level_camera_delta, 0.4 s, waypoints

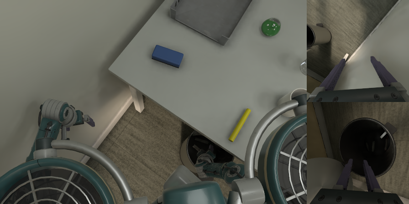R 262 1197 110, 29 87 41, -64 49 -59, 33. L -267 872 165, 0 100 0, -99 0 -17, 80. Camera 1605, 0 96 28, 100 0 0

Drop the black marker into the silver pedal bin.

R485482497498501498540 L500500500
